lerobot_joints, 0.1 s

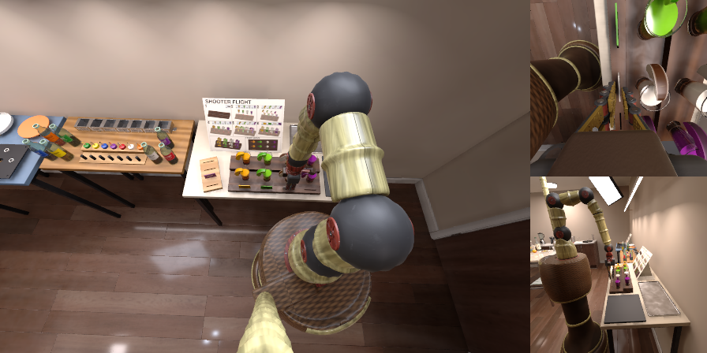R joints 17 0 72 96 0 12 -83, 374 -105 81, 0 0 -100, 92 -40 0, 12. Torso joints 431. Camera 36 166 1041, 40 -16 -90, -37 -93 0
{"j1.pos": 17.0, "j2.pos": -0.1, "j3.pos": 72.0, "j4.pos": 95.8, "j5.pos": -0.2, "j6.pos": 12.0, "j7.pos": -83.4, "grip.pos": 9, "t1.pos": 430.7}

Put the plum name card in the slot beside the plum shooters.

{"j1.pos": 13.1, "j2.pos": -4.5, "j3.pos": 68.9, "j4.pos": 99.2, "j5.pos": -0.4, "j6.pos": 15.9, "j7.pos": -80.2, "grip.pos": 17, "t1.pos": 430.8}
